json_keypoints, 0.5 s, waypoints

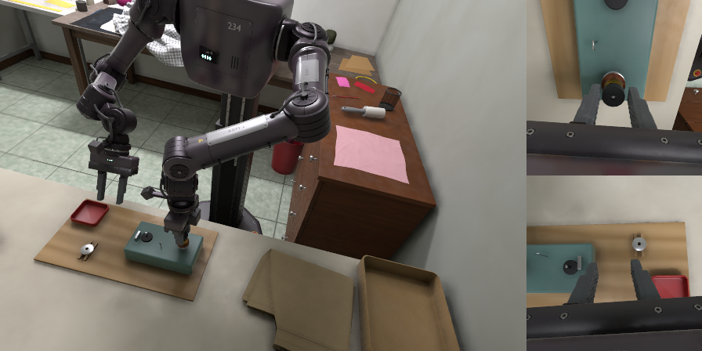R 499 -145 181, 54 10 -84, 19 -98 0, 41. L 489 65 120, 0 0 -100, -100 -7 0, 34. Camera 937 317 840, -73 -11 -67, -30 94 17
{"right": {"points": [434.3, -157.5, 281.5, 492.8, -115.2, 181.0, 504.2, -175.0, 180.9]}, "left": {"points": [489.7, 64.4, 240.4, 462.3, 63.0, 120.5, 516.2, 66.7, 120.3]}}

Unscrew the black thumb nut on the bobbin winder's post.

{"right": {"points": [434.0, -157.4, 281.8, 492.6, -115.0, 181.3, 504.0, -174.8, 181.1]}, "left": {"points": [489.4, 63.7, 241.0, 475.4, 87.8, 121.2, 503.4, 41.6, 120.8]}}
